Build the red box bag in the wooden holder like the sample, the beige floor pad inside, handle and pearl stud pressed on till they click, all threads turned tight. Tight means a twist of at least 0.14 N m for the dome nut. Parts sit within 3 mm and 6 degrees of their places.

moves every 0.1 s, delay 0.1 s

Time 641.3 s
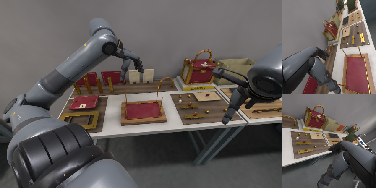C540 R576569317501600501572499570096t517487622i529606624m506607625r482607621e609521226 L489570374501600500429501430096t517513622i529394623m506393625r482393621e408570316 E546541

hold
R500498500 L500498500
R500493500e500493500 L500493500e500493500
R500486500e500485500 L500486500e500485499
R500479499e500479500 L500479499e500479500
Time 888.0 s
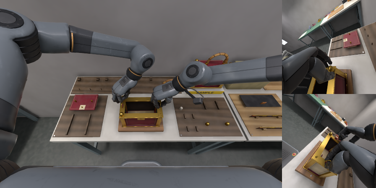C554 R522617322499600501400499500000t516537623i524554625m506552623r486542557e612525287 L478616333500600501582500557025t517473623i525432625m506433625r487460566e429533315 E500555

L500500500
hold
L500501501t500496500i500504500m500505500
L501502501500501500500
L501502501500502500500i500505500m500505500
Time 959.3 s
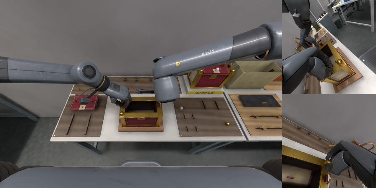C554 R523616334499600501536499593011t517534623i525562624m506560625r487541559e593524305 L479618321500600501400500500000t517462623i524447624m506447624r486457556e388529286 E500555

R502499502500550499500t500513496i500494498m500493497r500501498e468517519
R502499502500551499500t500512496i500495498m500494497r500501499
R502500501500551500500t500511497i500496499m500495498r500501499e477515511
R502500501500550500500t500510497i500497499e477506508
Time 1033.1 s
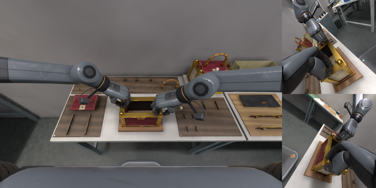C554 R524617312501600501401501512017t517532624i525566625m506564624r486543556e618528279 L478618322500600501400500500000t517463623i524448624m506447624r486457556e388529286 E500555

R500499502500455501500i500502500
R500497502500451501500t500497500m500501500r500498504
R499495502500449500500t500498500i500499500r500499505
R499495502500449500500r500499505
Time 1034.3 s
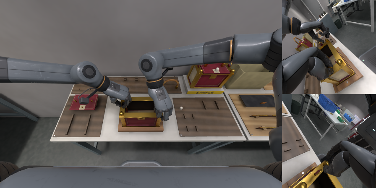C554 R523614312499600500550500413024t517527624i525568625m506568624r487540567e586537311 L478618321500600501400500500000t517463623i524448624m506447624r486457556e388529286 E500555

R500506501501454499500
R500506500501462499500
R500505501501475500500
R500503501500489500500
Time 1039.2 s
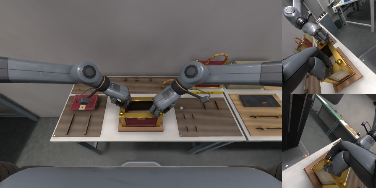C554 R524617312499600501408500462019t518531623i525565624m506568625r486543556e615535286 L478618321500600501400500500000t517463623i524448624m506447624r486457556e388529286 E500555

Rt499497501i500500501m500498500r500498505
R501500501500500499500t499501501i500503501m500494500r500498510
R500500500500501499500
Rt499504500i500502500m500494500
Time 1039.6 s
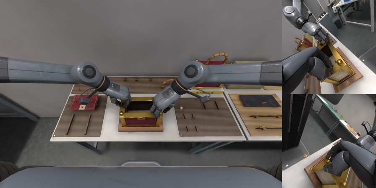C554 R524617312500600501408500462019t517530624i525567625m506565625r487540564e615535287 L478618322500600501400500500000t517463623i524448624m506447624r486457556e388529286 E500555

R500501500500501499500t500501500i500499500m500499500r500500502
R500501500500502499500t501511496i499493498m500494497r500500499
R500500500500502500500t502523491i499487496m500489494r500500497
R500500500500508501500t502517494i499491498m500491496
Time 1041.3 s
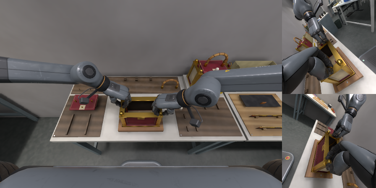C554 R524617311500600502407500536010t512536622i525562624m506562624r486543556e617525278 L478618322500600501400500500000t517463623i524448624m506447624r486457556e388529286 E500555

R499499503499499500500t500499500i500501500m500502500
R500500502500493500500t501500499i500501499m500503499
R500500501500483500500t500498500i500503500m500504500
R500501501499471500500i500504500
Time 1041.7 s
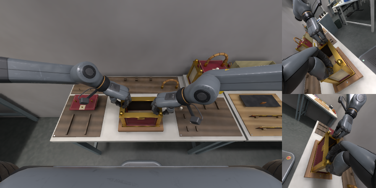C554 R523617312501600501405500531015t511533622i525564624m506565625r487541557e617526279 L478618322500600501400500500000t516463623i524448624m506447624r486457556e388529286 E500555

R500501501499461501500t500498500i500502500
R500501502500459501500t502496500r500499503
R500500502500465501500t504496501i500499501r500499505
R500500501500477501500t504496501r500499506
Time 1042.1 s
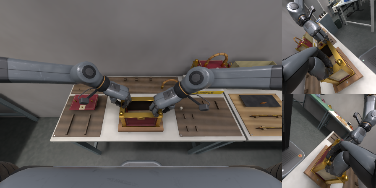C554 R523617312500600500402500481020t512530622i525567624m506567625r487541558e616533283 L478618321500600501400500500000t516463623i524448624m506447624r486457556e388529286 E500555

Rt503498501i500500501r500500506
hold
hold
R500501502501501499500t501503500i500496500m500496500r500500501
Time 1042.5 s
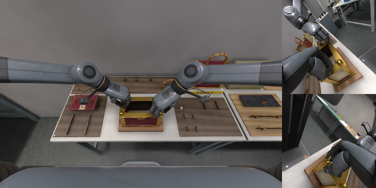C554 R523616312499600500408499462024t516527623i525567625m506567625r487540565e615535287 L478618321500600501400500500000t516463623i524448624m506447624r486457556e388529286 E500555

R500502502t501505500i499494500m500495500
Ri499494500m500495500
R500501500500502500500t500504501i500499500m500495500
Rt500503500i500500499m500496500
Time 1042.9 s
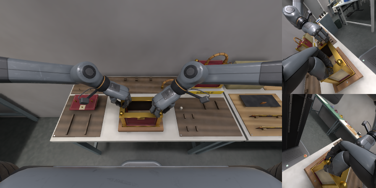C554 R523617312500600501407501462016t517531623i525564625m506563625r487540566e615535287 L478618322500600501400500500000t516463623i524448624m506447624r486457556e388529286 E500555

R501501500500503500500t500500499i500496499m500499500
R501501500500511500500t501512496i499489497m500494497r500500499
R500500499500521500500t502520493i499485496m500490495r500500497
R501500500500533500500t503523491i499485495m500488494
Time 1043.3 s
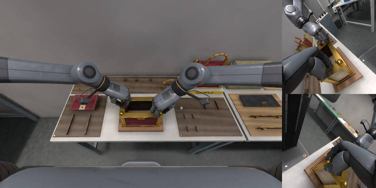C554 R524617312500600501405501470013t517532623i525562625m506561625r487540566e616534285 L478618321500600501400500500000t516463623i524448624m506447624r486457556e388529286 E500555

R501501500500541499500t505525490i499485495m500487494r500500497
R501500500500538500500t507526489m500486493r500500497
R500500501501530501500t508523491m500486493r500500497
R500499501500518501500t509522492i499488496r500500497e496485499
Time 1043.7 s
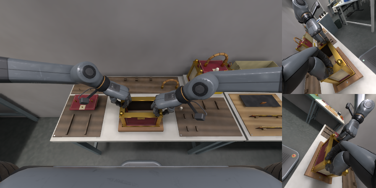C554 R524617311501600501402501521010t512535622i525560625m506561625r487540562e618528279 L478618322500600501400500500000t516463623i524448624m506447624r486457556e388529286 E500555

R501499502t510520493i499489496m500488495r500500497
R501499502500502500500t510519494i499491497m500489495
Rt510517494i499492497r500501498
Rt509516494m500490495
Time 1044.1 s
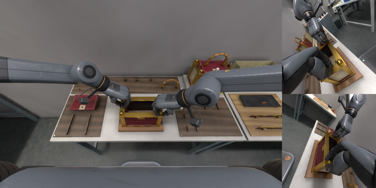C554 R523617311500600501407500536010t513534623i525559625m506562625r487540559e617525278 L478618322500600501400500500000t516463623i524448624m506447624r486457556e388529286 E500555

Rt504512496i499494498m500491497
R501499504t500504499i500498499m500497499
R501499505499500500500t497499500i500501500m500500501r500499501
R502499505499499500500t497498500i500501500m500501500
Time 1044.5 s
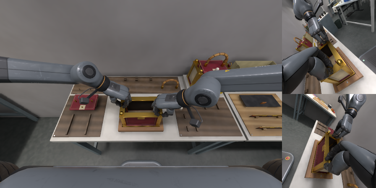C554 R523617311500600502407500536010t519535623i525559625m506563625r487541557e617525279 L478618322500600501400500500000t516463623i524448624m506447624r486457556e388529286 E500555

R502500504500497500500t498498500i500501500m500502500
R501500504500490500500t499498500i500501500m500502499 Lt509463480
R501500504500480500500t499495500i500504499m500504499r500500501
R501501503500468500500t500495500i501505499r500500504e501522507
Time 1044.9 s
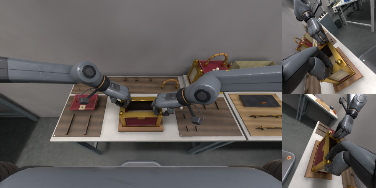C554 R524617312500600501404500529016t517532623i525563625m506565625r487540558e618526278 L478618322500600501400500500000t516463623i524448624m506447624r486457556e388529286 E500555

R500501502500459500500i500504499m500502500r500499506
R500500501500461501500r500500506
R499500501500469501500i500500501m500499500
R500500501500482501500t500499501r500500502
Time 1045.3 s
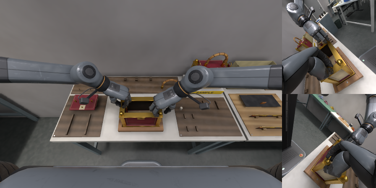C554 R524617312500600501403500477025t516527623i525568624m506568625r487540564e616534283 L478618321500600501400500500000t517463623i524448624m506447624r486457556e388529286 E500555

R500500501500493500500i500499500r500500501
Rr500500501
hold
Rt501503500i500497500m500498500
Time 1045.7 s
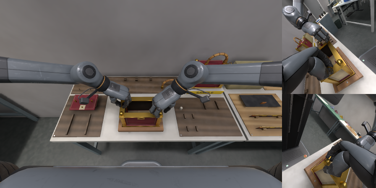C554 R524617312500600501408500462025t516526624i525568625m506567624r487540566e615536286 L478618322500600501400500500000t517463623i524448624m506447624r486457556e388529286 E500555

R500501501t501506500i500495500m500495500
R499501500500501500500t500506500
R499501500500502500500t500505500i500499500m500495500
Rt500503499i500498499m500499499
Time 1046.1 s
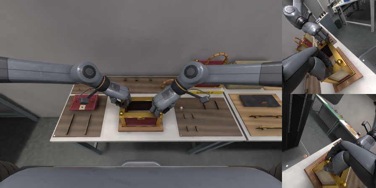C554 R523617312500600501407500462016t517531624i525564625m506563625r487540567e615536286 L478618322500600501400500500000t517463623i524448624m506447624r486457556e388529286 E500555

R500501501499501500500t501514495i499493497m500494497r500500498
R500501500499503500500t503524490i499487496m500489495r500500497
R500500499500510500500t503526489i499486496m500488495
R500500499500519500500r500500497
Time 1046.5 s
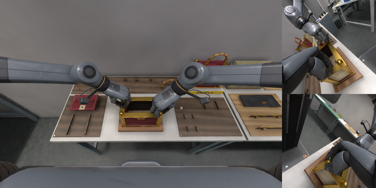C554 R524617312500600500406500467011t516534623i525563624m506561624r487540564e615536286 L478618321500600501400500500000t517463623i524448624m506447624r486457556e388529286 E500555

R500500499500531499500r500500497
R500500499501541499500t506525489r500500497
R500500499501539500500t508523491i499488496r500500497e501478487
R499500500500531501500t510524491m500487494
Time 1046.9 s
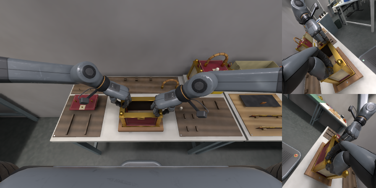C554 R524617311501600501401501515010t512535622i525561624m506562624r487540561e618531279 L478618322500600501400500500000t517463623i524448624m506447624r486457556e388529286 E500555

R499499501500519501500t510523491r500501497
Rt510521492i499490496m500487494
R500499502499502500500t511523491i499489496m500486494
Rr500501499
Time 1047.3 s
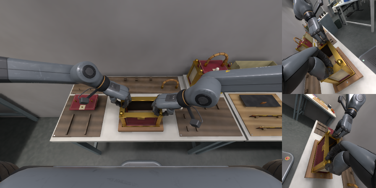C554 R523617311500600502407499536010t514535623i525560624m506562624r487541558e618525278 L478618322500600501400500500000t517463623i524448624m506447624r486457556e388529286 E500555

hold
Rt507520492i499492497m500489495r500501499
R500499502500500500500t503509497i500496499m500495498r500500501
R500499503t499500500i500501500m500501500r500499501
R500499504500499500500t500499500i500501500
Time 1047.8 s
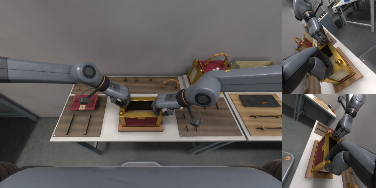C554 R523617311500600501407500536012t515534623i525561624m506562624r487542557e617525278 L478618322500600501400500500000t517463623i524448624m506447624r486457556e388529286 E500555

R501499503500498499500t500499500i500501500m500502500
R501500502500491499500t500499500i500501500m500503500
R500501502500481500500t500496500i500503500m500505500
R500501502499469500500t501494500i500504500m500502500r500499504
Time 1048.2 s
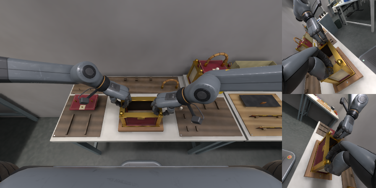C554 R524616312501600501404501527017t515531623i525564625m506565624r487541558e618526278 L478618322500600501400500500000t517463623i524448624m506447624r486457556e388529286 E500555

R501501502499460501500i500504500m500501500r500499506e498524513
R500500502500460501500t501498500i500502500r500499506
R500500501500467501500i500499500r500500505
R500500501500480501500i500499500
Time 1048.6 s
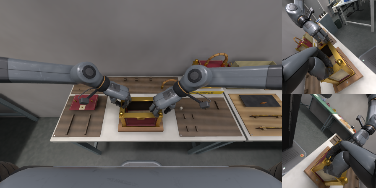C554 R524617312500600501404500473025t516526623i525568625m506567624r487540564e617535283 L478618321500600501400500500000t517463623i524448624m506447624r486457556e388529286 E500555

hold
Rr500500501
R500501500500500499500
hold
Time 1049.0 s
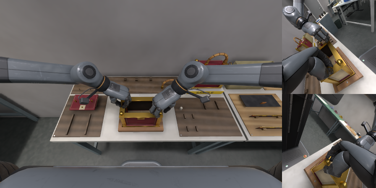C554 R524617312499600501408500462024t516527623i525567625m506567624r487540566e615536286 L478618322500600501400500500000t517463623i524448624m506447624r486457556e388529286 E500555

hold
Ri500498500m500499500
R499500501500501500500t501504500i500495500m500495500
R499500501500502500500
Ri500495500m500495500
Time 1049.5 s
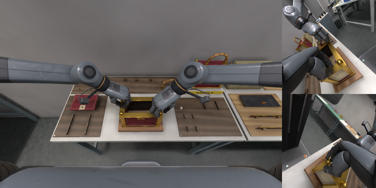C554 R523617312500600501407500463020t517528623i525564625m506564624r487540567e615536286 L478618322500600501400500500000t517463623i524448624m506447624r486457556e388529286 E500555

R500501500500501500500t500503500i500499500m500495500
R501501500500503500500
R501501500500511500500t500503501m500501500
R501500499500521500500t501512496i499491497m500493496r500500499
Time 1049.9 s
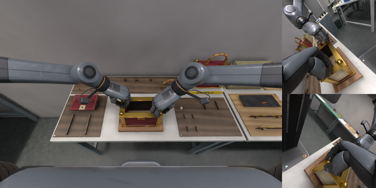C554 R524617312500600501406500467015t517531623i525563625m506561625r487540567e616536286 L478618321500600501400500500000t517463623i524448624m506447624r486457556e388529286 E500555

R501500499500533500500t503526489i499483494m500485492r500500497
R500501499500540499500t505532485i498481493m500481491
R500500500500538500500t506528487i499483494r500500497e501477489
R500499501501531501500t508527488i499485494m500482491r500500497
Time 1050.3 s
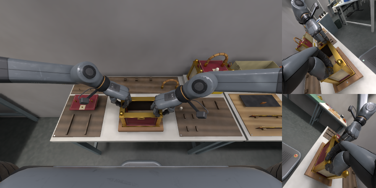C554 R523617311501600501401501515010t513534622i525559624m506562625r487540564e619532279 L478618322500600501400500500000t517463623i524448624m506447624r486457556e388529286 E500555

R501500502500518501500t509525489i499487495m500482491r500500497
R501500502500507500500t509523491i499489496m500483492r500500497
Rt509521492i499491497m500485493r500500497
Rt509519493
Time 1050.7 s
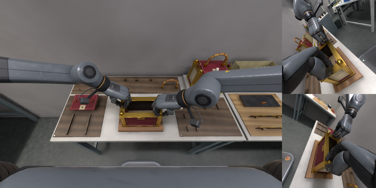C554 R523617311500600501407499536010t513534622i525559624m506562625r487540560e618526278 L478618322500600501400500500000t517463623i524448624m506447624r486457556e388529286 E500555

Rt507515495i499493498m500488495
R501499503t502506498i500497499m500495498
R501499505499499500500t499500500i500501500m500500499r500500501
Rt499499500m500501500
R502500505500498500500t499499500i500502500m500501500
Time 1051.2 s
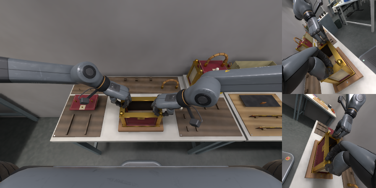C554 R523617311500600501407500536012t514533623i525560625m506564625r487540559e618526278 L478618322500600501400500500000t517463623i524448624m506447624r486457556e388529286 E500555

R502501503500490499500t499498499i500501499m500502500
R501501503500479499500t500495500i500503499m500505500r500500501
R501501503500467500500t502495501i500504500m500503500r500500504e502522506
R501500502500459501500i500504500r500500505
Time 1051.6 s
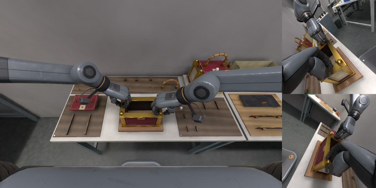C554 R524617312501600501402501521019t513530622i525565624m506566625r487540560e618528279 L478618322500600501400500500000t517463623i524448624m506447624r486457556e388529286 E500555

R500500501499461502500t502498501r500500505
R499500502500468501500i500501500
R499501502500481500500t501500500i500499500r500500502
Rt501500500
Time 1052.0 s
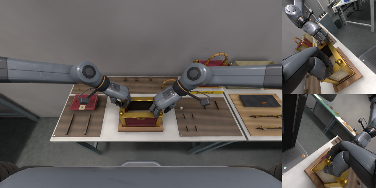C554 R524616312500600501406500467026t516526624i525568625m506568625r487540565e616536285 L478618321500600501400500500000t517463623i524448624m506447624r486457556e388529286 E500555

R500500500
hold
hold
hold
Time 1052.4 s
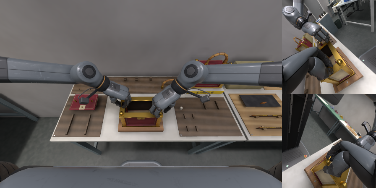C554 R524616312500600501408500462025t517526624i525567624m506568625r487540566e615536286 L478618322500600501400500500000t517463623i524448624m506447624r486457556e388529286 E500555

R500501501500501500500t500505500i500496500m500494499
R499502500
R499502500500501500500t500505500i500495500m500494500
R500501501500502500500t500504500i500495500m500496500
R501500501t500502500i500499500m500499500
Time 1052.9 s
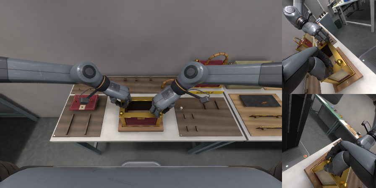C554 R523617312500600501407500463015t517531624i525563625m506562625r487540566e615537286 L478618322500600501400500500000t517463623i524448624m506447624r486457556e388529286 E500555

R501500500500503500500t502515495i499493497m500494496r500500499
R501501499500511500500t504528488i499486494m500487493r500500497
R500501499500520500500t503525489i499486495
R500500499500532500500t503521491i499488496m500489495r500500497
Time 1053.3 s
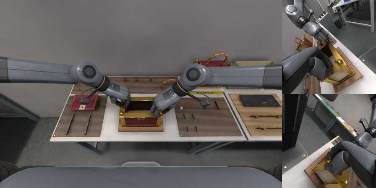C554 R524617311500600501403500474010t516535623i525562624m506561624r487540564e616536284 L478618321500600501400500500000t517463623i524448624m506447624r486457556e388529285 E500555

R500499499500541499500t506525489i499487496m500486494r500500497e505478483
R500499500501538500500t508528487i499487495m500484492r500500497
R500499501501530500500t510529487i499486495m500482492r500500497
R500499501500518500500t511528488i499487495m500483492r500500497
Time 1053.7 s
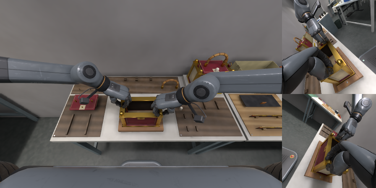C554 R524617311500600502403500526010t511535622i525560624m506562624r487540561e619529278 L478618322500600501400500500000t517463623i524448624m506447624r486457556e388529286 E500555

Rt512526489
Rt513525490i499489496m500484493r500501498
R500499501500501500500t512524490m500485493
Rt511523490i499490496r500501499
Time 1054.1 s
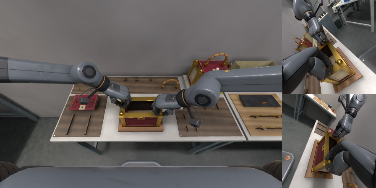C554 R523617311500600501407500536010t514535622i525560624m506562624r487541558e618526278 L478618321500600501400500500000t517463623i524448624m506447624r486457556e388529286 E500555

Rt508523491r500501499
R501499502t506518493i499492497m500488495
R501499503499500500500t502507498i500497499m500495498
R500498504499499500500t499500500i500501500m500501500r500499501
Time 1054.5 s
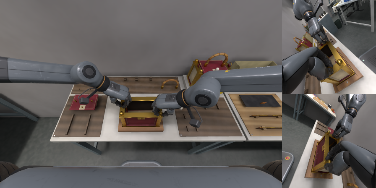C554 R523617311500600501407500536010t516535622i525560624m506562624r487542557e618526278 L478618322500600501400500500000t517463623i524448624m506447624r486457556e388529286 E500555

Rt500499500i500501500
R501499503500498500500t500499500i500501500m500501500
R501500502500490500500t500499500i500501500m500502500
R501500502499480500500t500497500i500503500m500504500
